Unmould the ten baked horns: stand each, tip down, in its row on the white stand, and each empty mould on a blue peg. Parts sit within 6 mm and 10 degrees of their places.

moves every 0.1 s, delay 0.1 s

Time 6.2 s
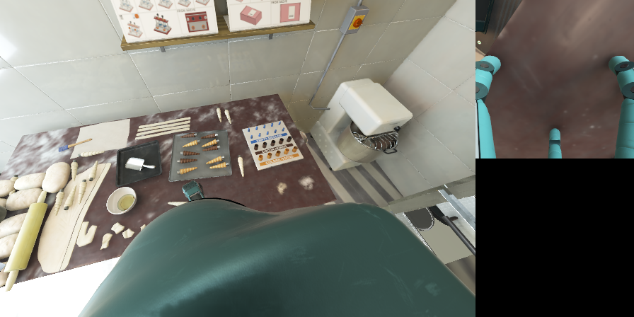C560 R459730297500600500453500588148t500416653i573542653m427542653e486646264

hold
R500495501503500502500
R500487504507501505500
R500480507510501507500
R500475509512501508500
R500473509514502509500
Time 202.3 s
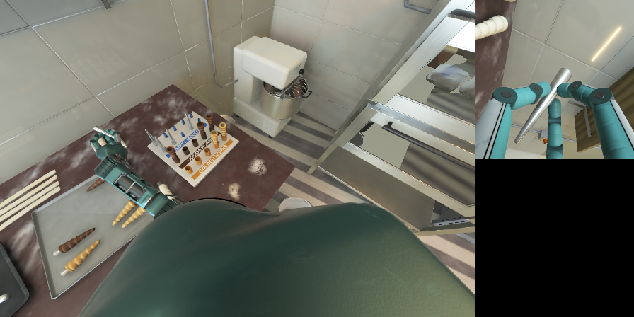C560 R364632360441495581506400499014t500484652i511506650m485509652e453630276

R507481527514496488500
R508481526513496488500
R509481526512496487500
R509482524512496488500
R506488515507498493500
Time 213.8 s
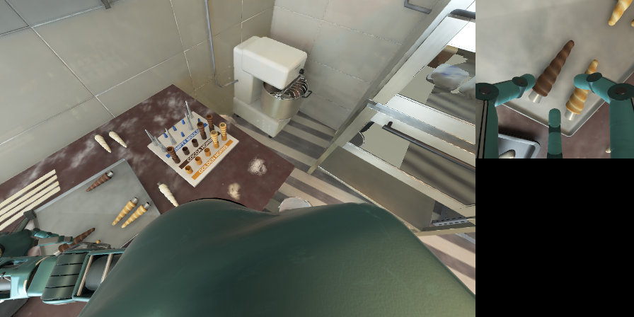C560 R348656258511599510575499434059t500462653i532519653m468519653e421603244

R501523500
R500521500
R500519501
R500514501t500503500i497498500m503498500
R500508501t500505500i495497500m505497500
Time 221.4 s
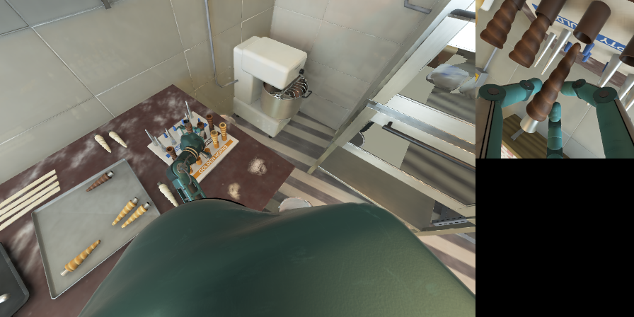C560 R447643370463530588409506460028t500472652i515509651m481511651e488646261

R500522500i495492497m502498499
R500516500i495492496m502498499
R500509500i495492496m502498499
Ri495492496m502498499
Ri495492496m502498499
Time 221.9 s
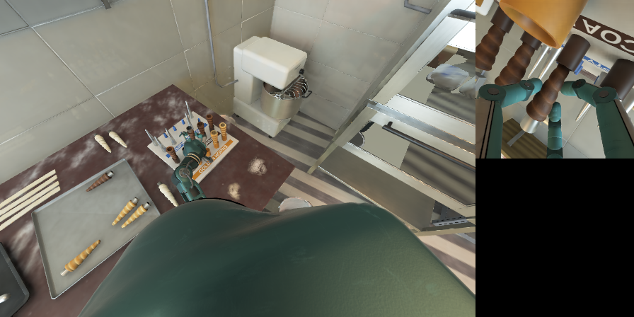C560 R447651370463530588409506460028t500472652i515509651m481511651e489647259

Ri495492496m502498499
R500500500i495492496m502498499
Rt500505498i498496498m501499499
Rt500499500i500500501m501500500
Ri501500500m499501500
Rt500499500i501501500m498501500
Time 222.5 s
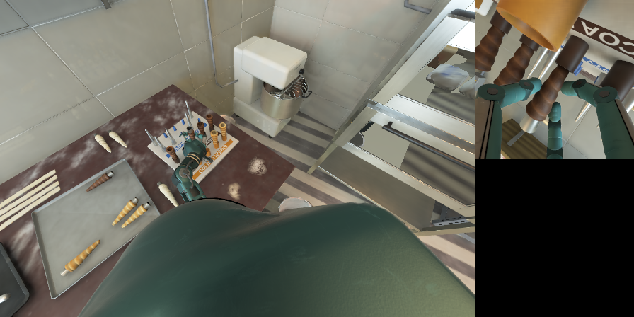C560 R446652370463531588409506460031t500470652i516509652m480511651e489647259

Rt500499500i502501500m497502500
Rt500498500i502501500m497502500
Rt500491500i513507500m492505501
Rt500491500i515508500m492505501
Rt500495500i511506500m493504501
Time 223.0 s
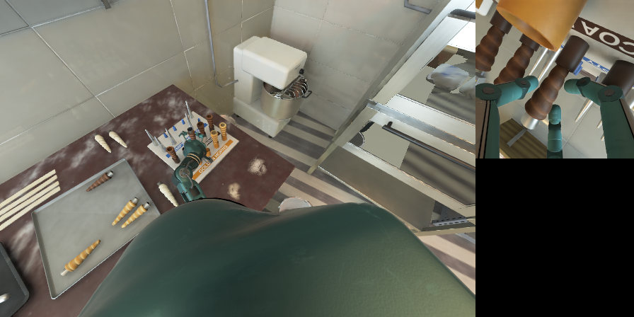C560 R447652370463530588409506460049t500462652i525515652m473516651e489647259

Rt500501500i506504501m496502501
R501496495t500503500i505503501
R505488487i505503501
R507480482500500503500t500504500i497498500m504498500
R507475483501501506500t500504500i496498500
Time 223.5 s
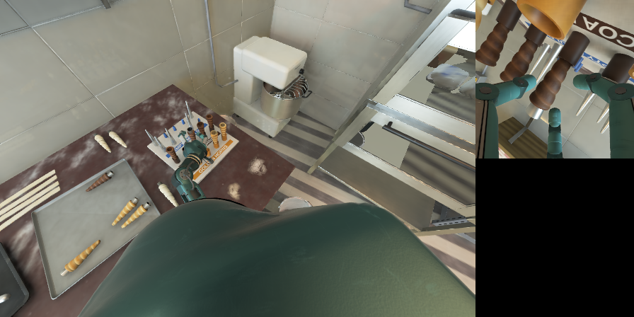C560 R448648367463530588409505460056t500464652i532518652m469518652e490647257

R505474490501503511500t500504500m504498500
R501474498501504515500t500504500i496498500m503498500
R498475504501505518500t500502499i497498499m503498499
R496476507501505519500t500505499i492496498m507496498
R495476510501504519500t500500501i499500500m501500500
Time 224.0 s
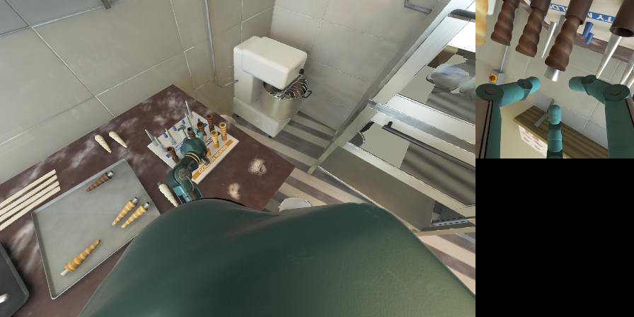C560 R449634364463519591408483466042t500470652i526515652m475514652e490647257

R494477512501504518500t500503500i497498500m503498500
R494480513501504518500t500499501i503501502m497502502
R494483514501504518500i502501501
R496484513501504519500
R498486511500503519500m499501500
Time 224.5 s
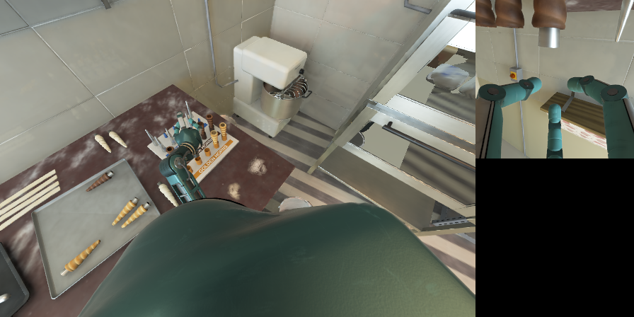C560 R446623371465505594417453472041t500471653i525514652m475514653e485645265

R499488508500502519500
R500490506501503519500
R501491505501503519500
R502492503500502519500
R503493501500502519500
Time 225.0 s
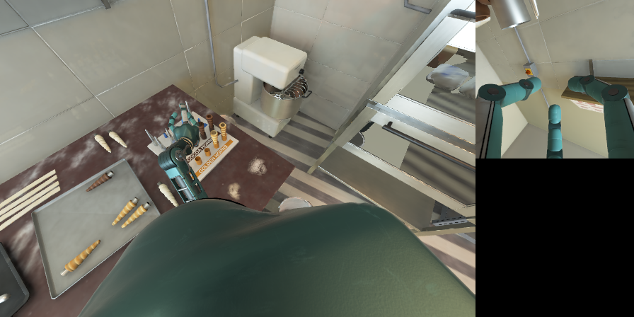C560 R446617375471492595437427475042t500471653i525515653m475515653e482644269

R504493500500503519500
R504494500499503518500
R503495499499502518500
R502496498498502519500
R501498497498502519500
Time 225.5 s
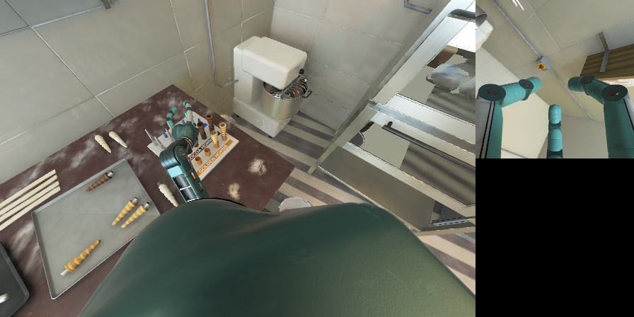C560 R448613375479485597465409478042t500471653i525515653m475515653e483644270

R500499497497502518500
R499502496497502518500
R499503496497503518500
R498505496496503519500
R497505496495502519500
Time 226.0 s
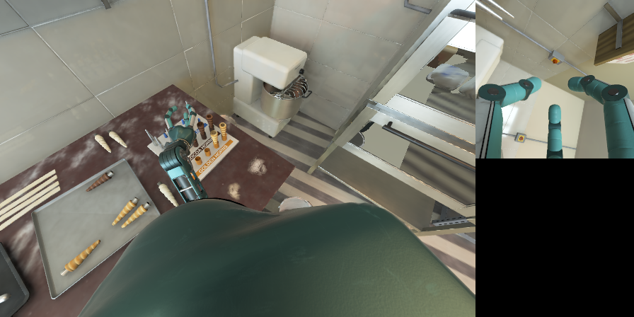C560 R448614373490485598498401484042t500471653i525515653m475515653e483644269

R497506497495502518500
R497507497494503517500
R497508496493503517500
R497508496493503518500
R497509496493503517500
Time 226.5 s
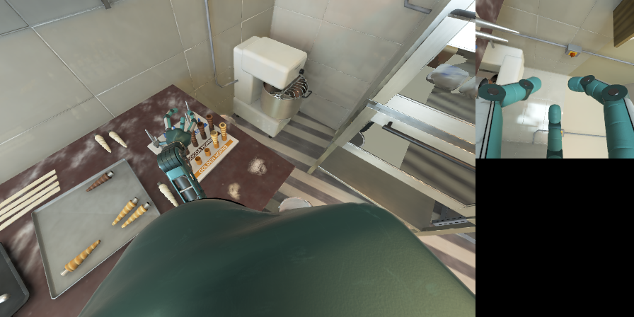C560 R447618371499494600530405495042t500471653i525515653m475515653e483644269

R498509495493503517500
R498509494492504517500
R499509494492504517500
R499510494492504516500
R500512494491505516500
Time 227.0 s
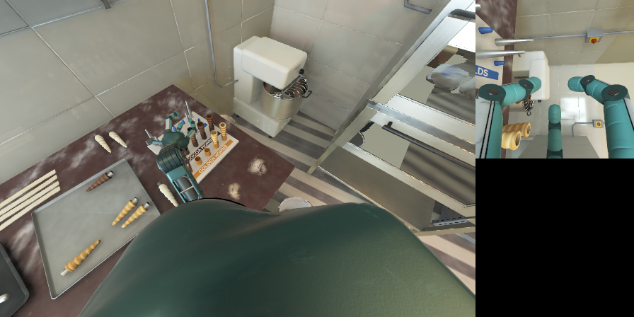C560 R446623368505509599559419504042t500471653i525515653m475515653e483644268

R501513494491505516500
R502514495491505516500
R503515497491505516500
R503515500491505515500
R503515503491505514500
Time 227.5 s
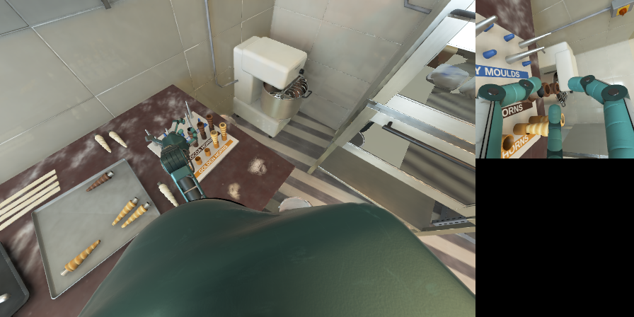C560 R447631366509527596580441509042t500471653i525515653m475515653e484645268

R503513508493504511500
R502510513496503507500
R502506513498501503500
hold
R500500501500500500500
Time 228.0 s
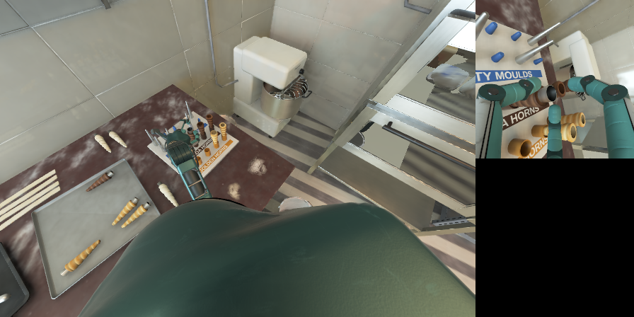C560 R448637370510538592588454509042t500471653i525515653m475515653e484644270

hold
R500499500
R500500502t500506500i495497500m505497500
R500501504t500512500i490494500m510494500
R499502504t500503499i497498499m504498499
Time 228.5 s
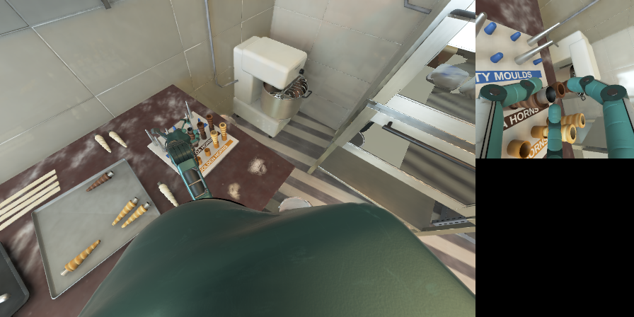C560 R448637371510538592588454509032t500477653i521512653m479512653e484644271

Rt500506498i492495497m509495497
Rt500509496i489494495m512493494
R500500500
hold
hold
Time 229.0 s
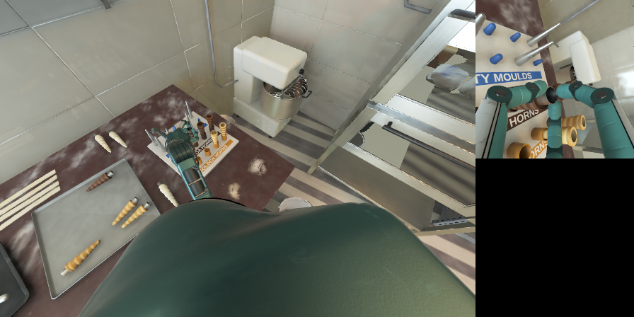C560 R448637372510537592588454509017t500480652i509505648m483510652e484644271

R500489500
R500476500
R500461500
R500452500
R497449499499500500500
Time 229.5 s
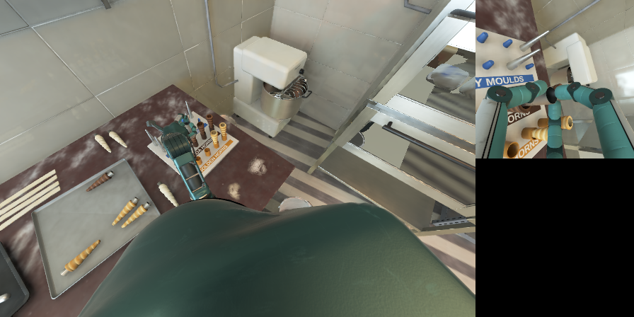C560 R448625372510537592588454509017t500480652i508505648m483510652e481642276

R491454497498501500500
R477471491495502501500
R463490485492503502500
R454505480491503502500
R452512477492502502500
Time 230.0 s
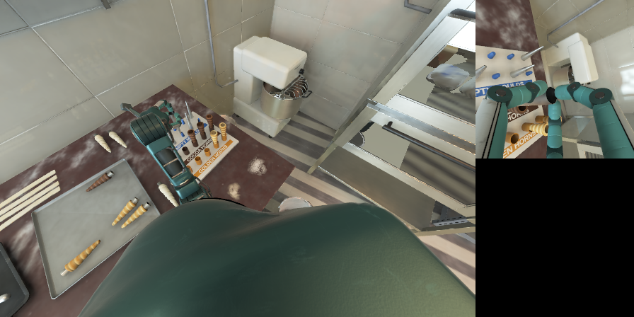C560 R436610367512546588589457511017t500480652i508505648m483510652e468632289

R453516475492502502500
R454517474493502502500
R456517472494501501500
R457517470494501501500
R458516469494501501500
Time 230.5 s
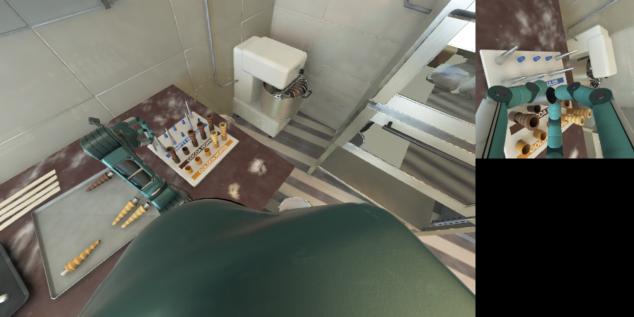C560 R412619353514557581591460513017t500480652i508505648m483510652e455629282

R459517467494501501500
R461517466494501501500
R462516464494502501500
R464515462495502502500
R465516460495501501500
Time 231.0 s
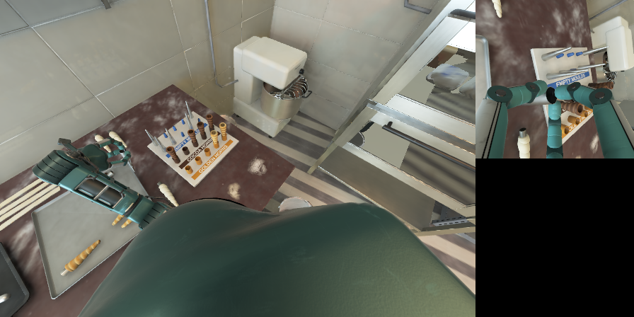C560 R390628334515566574592463514017t500480652i508505648m483510652e445626273

R467516460495501501500
R468516459495502501500
R469517458496502501500
R470517459496502501500
R475519465494502501500
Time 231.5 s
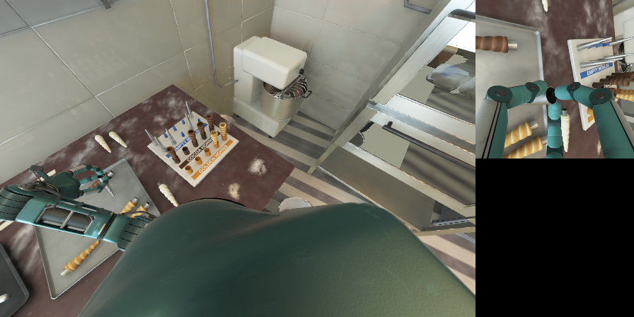C560 R373638312517572568593465513017t500480652i508505648m483510652e437622263

R481520477494503502500
R491520495493502502500
R500518512492500502500
R506519522491500503500
R508522524490500503500
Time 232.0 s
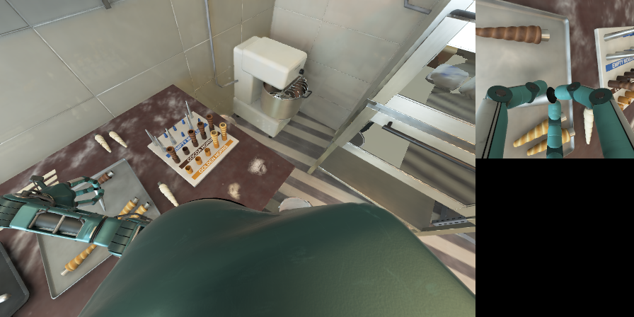C560 R367649308517581556594470514016t500480652i508505648m483510652e435619263

R507525523490499503500
R506527520490499503500
R505528515490500503500
R504526511491500503500
R502521508493500503500
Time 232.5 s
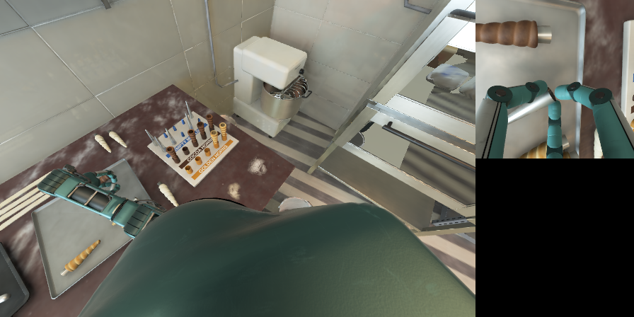C560 R370662317513590542596477519016t500480652i508505648m483510652e439621271

R501515504495500502500t500506498m507496497
R501508502497500501500t500502499m502499499
Rt500499500m499500500
R500500500t500499500i501501500m499501500
Rt500498500i502501500m499501500
Rt500498500i503502501m498501500
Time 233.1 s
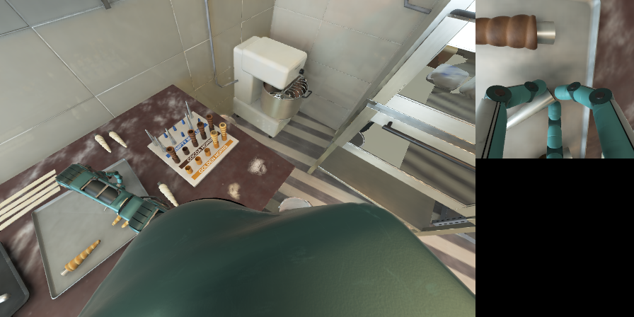C560 R370668318511593536596481520019t500478652i508505648m482511652e440622274

Rt500495500i507504502m496502500
Ri510506503
Rt500498500i510506503
Ri508504502m498501500
Ri505503502m499501501
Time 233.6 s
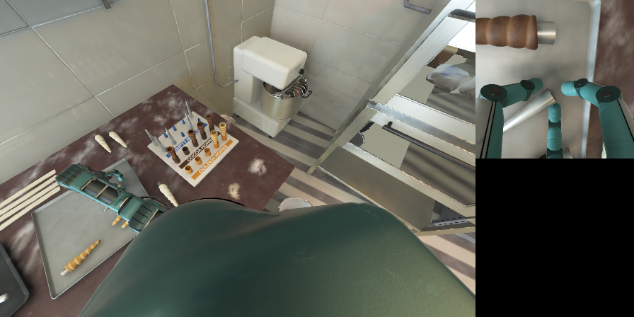C560 R370668318511593536596481520033t500473652i518510650m478513652e440622274

hold
hold
R498498494502500500500i499500500m501499499
R497496488504500499500t500504499i495497498m506497498
R496496485508500497500t500502500i499499500m502499500
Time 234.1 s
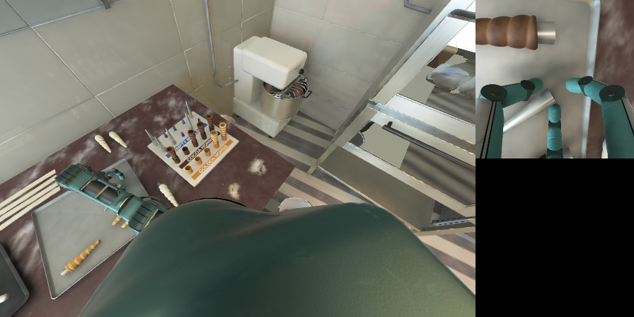C560 R370667317511592537596481520037t500473652i523513652m477513653e440622273

R497498487512500496500t500501500i498499500m502499500
R497501489515499496500t500504499i495497498m505497498
R497501490516499496500t500501500i499500500m501499500
R497501490516500495500t500499501i502501501m498501501
R497501490516500495500t500498501
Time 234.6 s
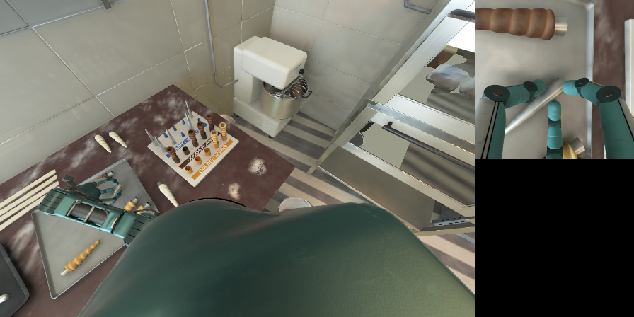C560 R368666311516581556594471516026t500478651i518510651m482510651e439624264

R497500490516499496500
R497500490516499496500
R498501490515499496500
R498503492513499496500
R498505495509500498500
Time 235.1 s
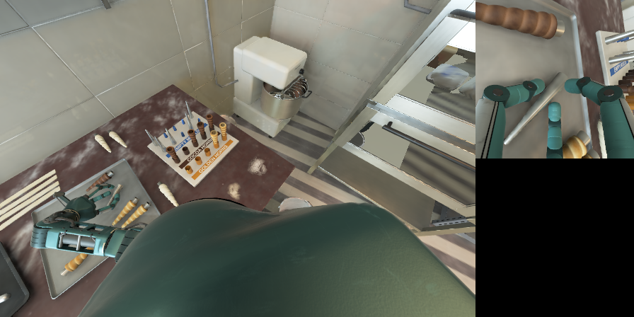C560 R367666307521560577591460506032t500476652i521512652m479512652e437623255

R499506497504500499500t500503500i498499500m502499500
R500505499t500505500i496498500m504498500
R500503500t500505500
Rt500504500i496498500m504498500
R501502500500500500500t500504500i496498500m504498500
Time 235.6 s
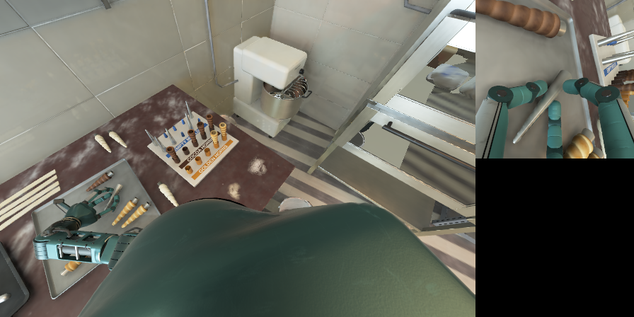C560 R366668305522553582590457503024t500480652i518510652m482510652e435621253

R500502500t500501500i498499500m502499500
Rt500503499i496498498m504498498
Rt500506497i493496496m507496496
hold
Rt500505498i496498498m506497497
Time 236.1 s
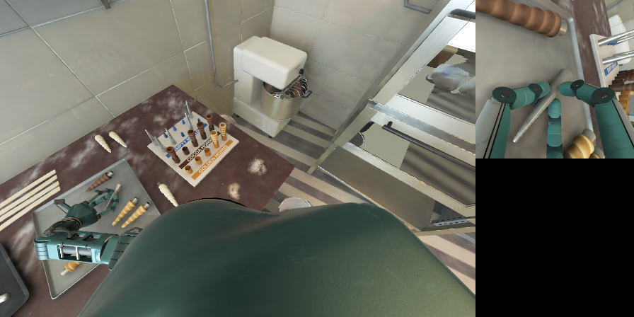C560 R366668305522553582590457503015t500484652i512507651m485508652e435621253

Rt500504498i500500501m505497498
R500499501t500505498i499500500m506496497
R500491501500500501500t500504499i500500501m505497498
R500481504499501502500t500503499i501500500
R500478511496504505500t500502499i503502501m503498499
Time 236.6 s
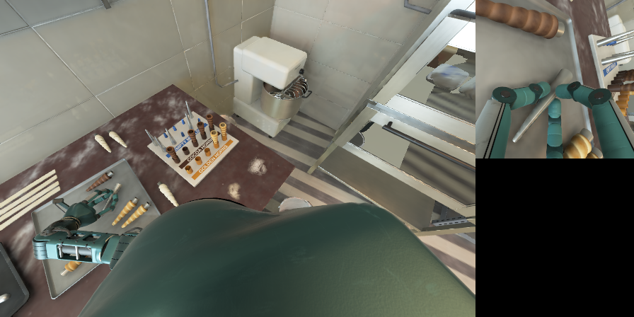C560 R367665306522554581591459503012t500484652i509505650m485508652e436622253

R501480521493507508500
R501483530491508510500
R501485537490509512500
R502486542489510513500
R504486545489510513500
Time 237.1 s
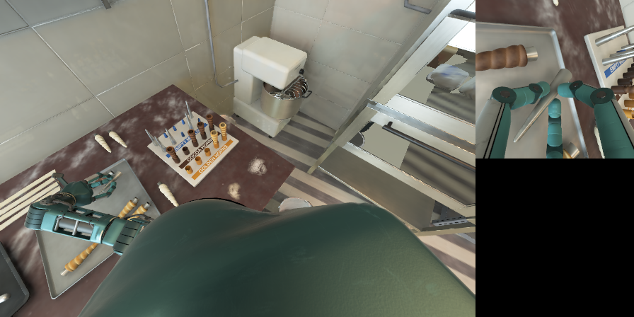C560 R367657319522569569597474495015t500484652i512507650m485509652e436621261

R506486547490510512500
R508485548491510513500
R511485548491509513500
R514484548491509513500
R516482549491510513500
